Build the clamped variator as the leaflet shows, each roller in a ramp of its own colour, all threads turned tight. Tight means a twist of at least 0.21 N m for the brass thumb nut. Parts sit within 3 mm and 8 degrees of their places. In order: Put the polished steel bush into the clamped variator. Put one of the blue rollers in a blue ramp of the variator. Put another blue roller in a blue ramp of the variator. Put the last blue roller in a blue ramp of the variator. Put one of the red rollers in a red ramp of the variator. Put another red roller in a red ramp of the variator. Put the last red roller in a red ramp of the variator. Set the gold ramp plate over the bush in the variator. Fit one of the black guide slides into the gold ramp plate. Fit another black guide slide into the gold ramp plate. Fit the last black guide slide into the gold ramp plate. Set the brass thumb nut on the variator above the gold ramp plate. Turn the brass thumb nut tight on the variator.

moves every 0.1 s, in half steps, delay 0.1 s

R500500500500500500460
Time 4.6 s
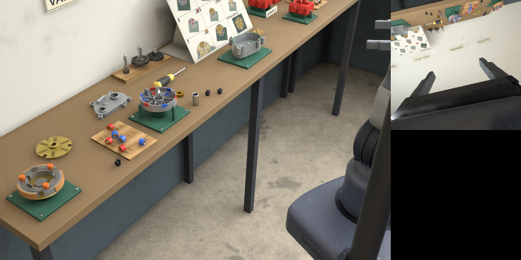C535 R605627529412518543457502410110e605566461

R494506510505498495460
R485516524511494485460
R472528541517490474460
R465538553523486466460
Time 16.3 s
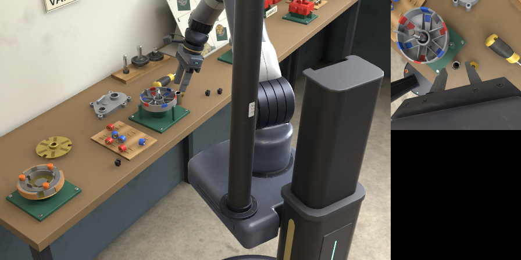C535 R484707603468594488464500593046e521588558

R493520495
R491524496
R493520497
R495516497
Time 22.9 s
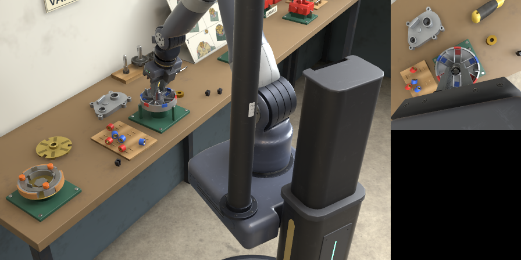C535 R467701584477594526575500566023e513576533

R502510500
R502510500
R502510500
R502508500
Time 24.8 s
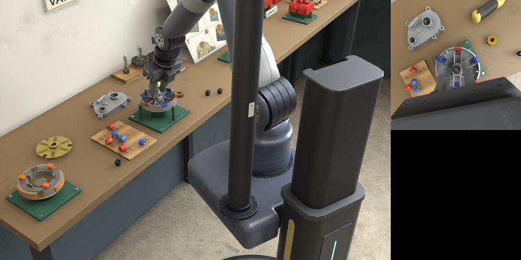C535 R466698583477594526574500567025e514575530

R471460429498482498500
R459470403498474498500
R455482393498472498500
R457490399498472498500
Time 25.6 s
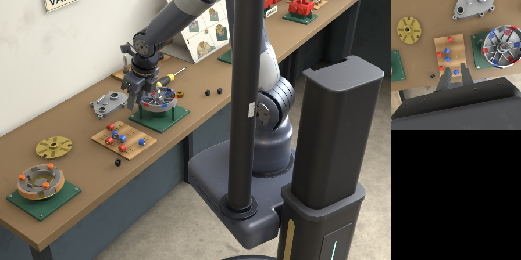C535 R452692548473595516548499588025e515570514

R494514483498492500500
R499504494
hold
hold
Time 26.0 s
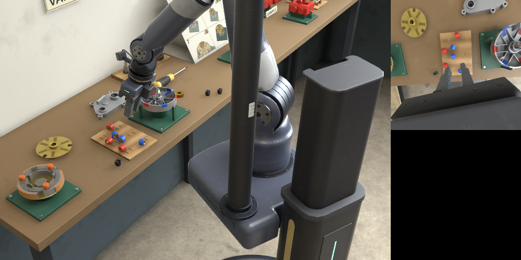C535 R451694545472595514545500589025e514571514

R500482498
R494464493
R480460476498498502500
R466470460496496501500
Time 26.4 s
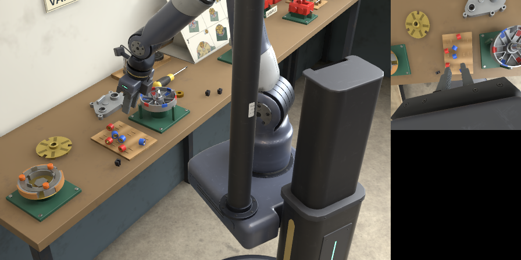C535 R449688543472595513544501590025e517569512

R461480455496496501500
R466488460496496501500
R481494478
hold
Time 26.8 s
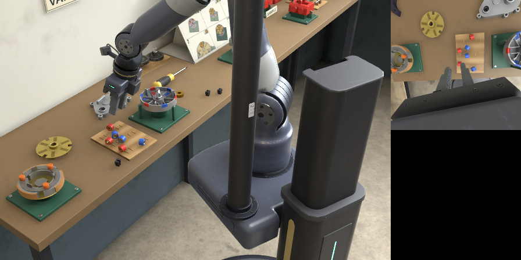C535 R442685535471595510542503591025e515569510

R502498500
hold
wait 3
R500498502
hold
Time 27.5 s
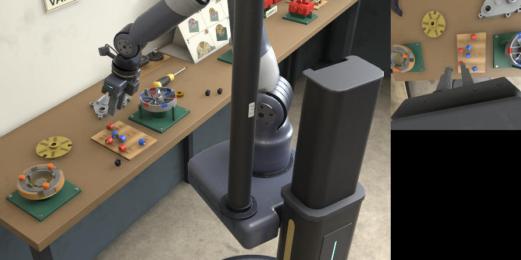C535 R442685535471595510542503591025e516569510

hold
hold
B502496500
B507486500
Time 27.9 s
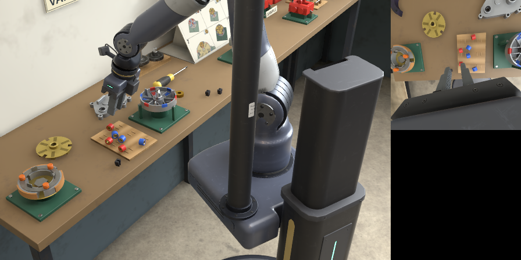C535 R442685535471595510542503591025e516569510

B514472500
B521460499
B524453499
B523455500
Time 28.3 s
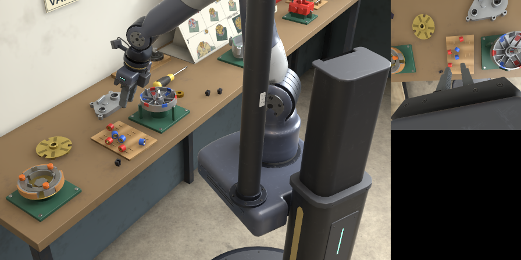C535 R452685550471595510542503591025e526569525

B520462500
B513475500
B506489500
hold
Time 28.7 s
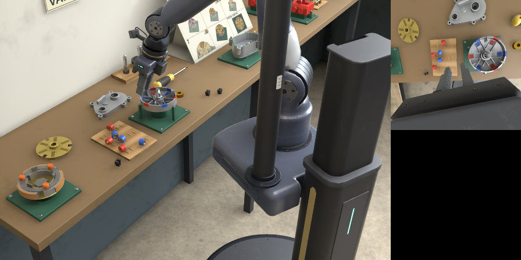C535 R459685562471595510542503591025e533569536

hold
hold
hold
R494512491
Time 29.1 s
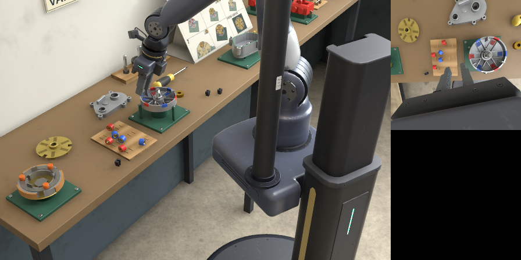C535 R459685561471595510542503591025e533569535

R483528481
R475542473502498500500
R470550466
R466558460502498502500
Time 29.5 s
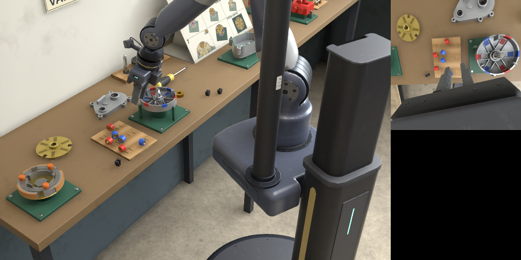C535 R453694555471595511541502591025e523573536

R464562461504498501500
R470556466
R475548471502498502500
R485536481
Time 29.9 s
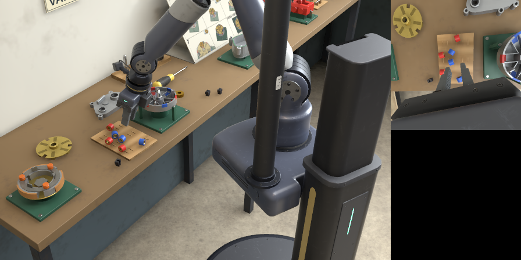C535 R446706547471595513540500592025e510579534

R491526488
R495512495
R500504498
hold
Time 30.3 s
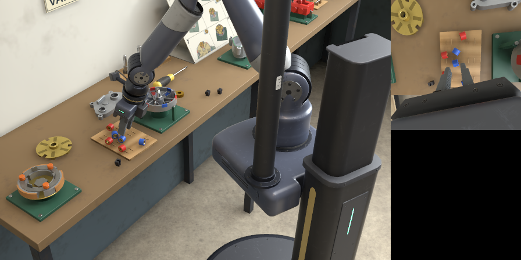C535 R445710546470595513540500592025e506582533

hold
R498510500
R495522503500502500500
R495528503500504500500
R497526503
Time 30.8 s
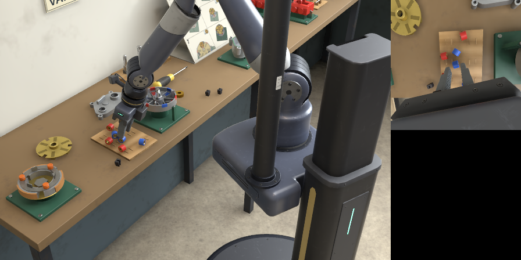C535 R444714546471595513541500591025e503584534

R497520503500502500500
R497514503
hold
hold
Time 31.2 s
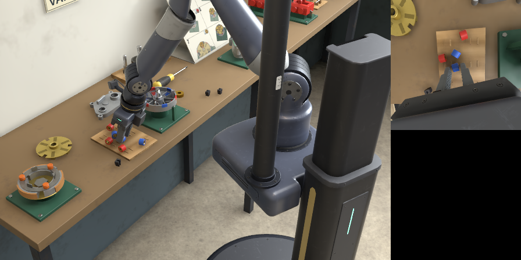C535 R443717546471595514542500591025e500587534

hold
R502498500500500502475
hold
hold
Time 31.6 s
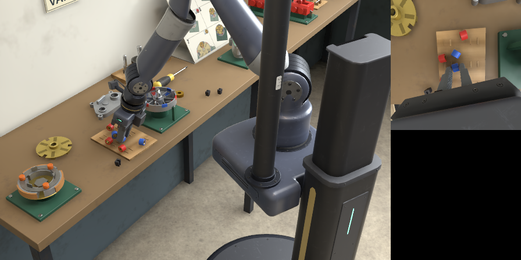C535 R443717546470594514542500591015e500587534

hold
hold
hold
R508480500
R512458499500498500500
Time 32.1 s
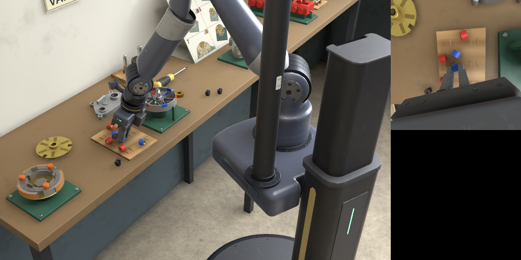C535 R443716546470594514542500591014e501586534

R516436507500494498500
R516424517500490498500
R518416535500486498500
R522414552500482498500
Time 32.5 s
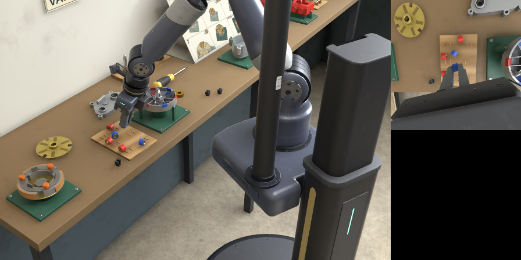C535 R446700550470595512536500593014e514577535

R531434573500480500500
R537458590500480500500
R541480597500480500500
R537494592500482500500
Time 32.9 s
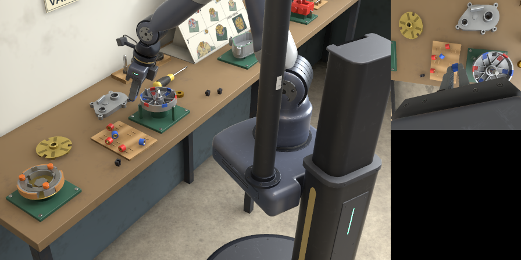C535 R453690568469595506522501598014e525573541

R535504580502484500500
R529508565502488500500
R521510548502490500500
R514510534
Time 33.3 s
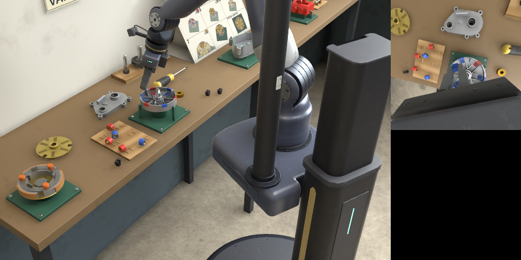C535 R459692583469595504512500599014e526574548

R507508515500496500500
R503502503500498500500
R502498500
R502498500
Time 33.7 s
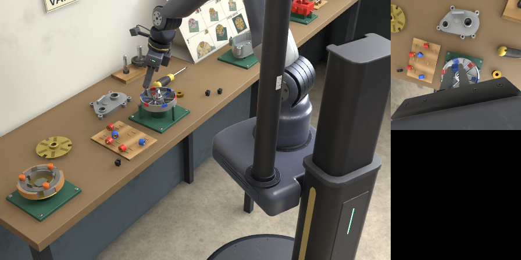C535 R460693585469595503510500599014e525575550

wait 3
R502500498
hold
hold
R502498500
hold
R502504500
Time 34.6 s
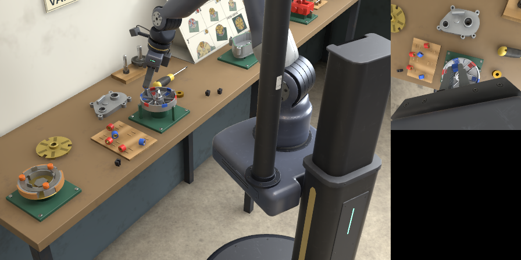C535 R460693584469595503511500599014e525575550

R502518500
R502530500
R504534501
R502532502
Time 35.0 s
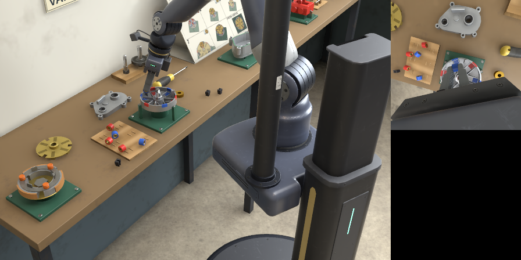C535 R460699584469595503510500599014e522577552

R502530500
R502522500
R502516500
R502508500
